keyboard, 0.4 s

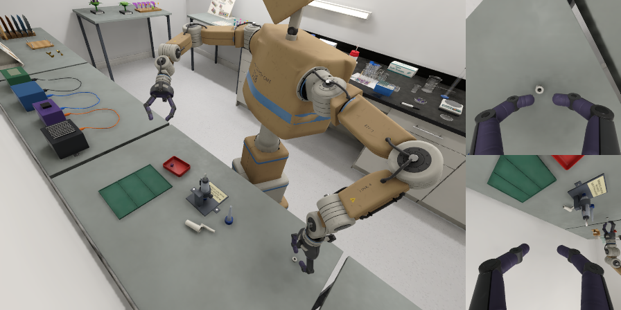R -241 529 757, 4 50 -86, 100 0 5, 46, tips 0 -32 146, 0 31 146. L 298 774 331, 0 100 0, 23 0 -97, 26, tips 0 22 129, 0 -21 130. Base. Camera 808, 6 68 73, 100 -9 0

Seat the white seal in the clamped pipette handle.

L> a1 w2 x1
